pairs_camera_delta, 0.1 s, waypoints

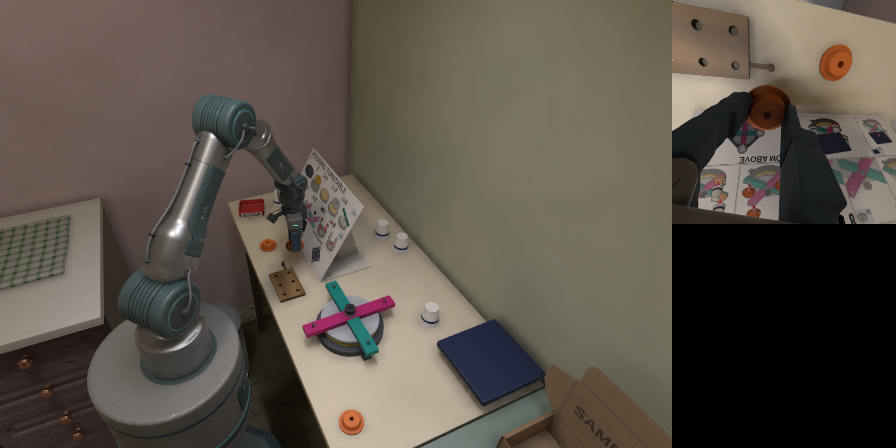R -144 47 1461, -4 68 73, -23 -72 66, 42. Base. Camera 1022, 0 -79 -61

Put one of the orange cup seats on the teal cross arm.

position x=+41 y=+34 z=-65 rotation rx=-0.4 ry=-0.6 rz=-0.9 grip=-7 | base forward=+0 left=+0 turn_left=+0.0
